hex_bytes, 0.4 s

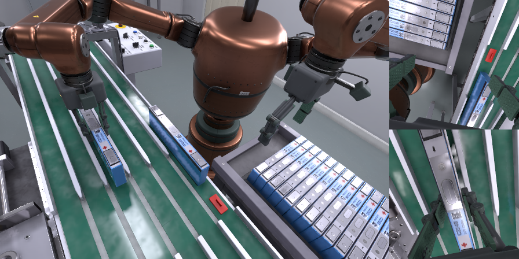R -243 466 417, 0 100 1, 80 0 60, 31. L 262 344 358, 0 100 0, -80 0 -60, 138. Camera 577, 8 71 70, 99 -11 0

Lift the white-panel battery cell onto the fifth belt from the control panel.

7FE7FE7D18008007FFFFF8017FE8008008007FF006
